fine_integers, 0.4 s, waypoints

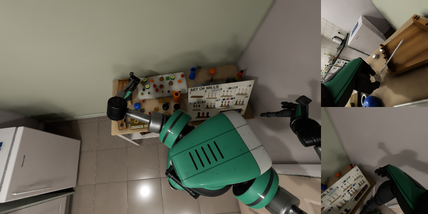R 328 -108 439, 16 52 -84, 87 -47 -13, 96, tips 15 -12 123, 21 106 124, 4 106 125, -13 107 122, -28 104 102. L 72 672 34, -15 -18 -97, 78 -62 0, 2, tips 15 -33 124, 16 -57 125, 7 -44 73, -10 -40 65, -21 -39 58. Base. Camera -104 110 1070, 24 28 -93, 59 -80 -9
32816,-10765,43870,-23347,-13289,-5833,9600,1499,-1205,12306,2111,10565,12424,395,10633,12532,-1254,10668,12163,-2816,10436,10223,7160,67208,3437,27230,13143,-3296,219,1534,-3312,12438,1599,-5706,12546,661,-4357,7290,-1008,-4022,6486,-2140,-3889,5823,0,0,0

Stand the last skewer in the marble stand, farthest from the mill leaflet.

32803,-10828,43872,-23343,-13286,-5839,9600,1492,-1200,12307,2112,10562,12425,393,10631,12533,-1256,10666,12164,-2816,10434,10224,7147,67181,5005,27523,13262,-2478,59,1540,-3753,12314,1617,-5294,12431,662,-4360,6864,-1003,-4017,6059,-2087,-3915,5432,12,-14,-1
